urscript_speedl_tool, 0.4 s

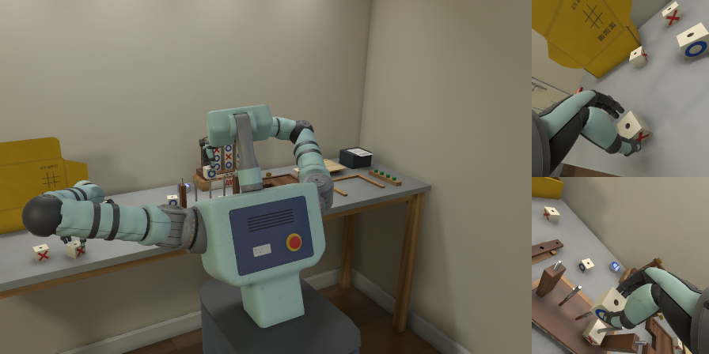R -195 535 1578, 0 100 0, -48 0 88, 33, tips 12 15 105, 17 61 106, 3 61 105. L -577 679 1268, 0 100 -1, 88 0 -48, 51, tips 13 -8 105, 18 -71 105, 3 -71 105. Base. Camera 1526, 1 34 94, 100 -2 0

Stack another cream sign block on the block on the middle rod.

speedl(in_tool([-0.002, 0.001, 0.013, 0.00, 0.00, 0.00]), a=5) # right
rq_move(195) # right
set_thumb([0.000, 0.000, 0.000]) # right
set_index([0.000, 0.000, 0.000]) # right
set_middle([0.000, 0.000, 0.000]) # right
speedl(in_tool([-0.001, -0.001, 0.025, 0.00, 0.00, 0.01]), a=5) # left
rq_move(173) # left
set_thumb([0.000, -0.033, 0.000]) # left
set_index([0.000, 0.035, 0.000]) # left
set_middle([0.000, 0.035, 0.000]) # left
set_base([0.000, 0.000, 0.000])
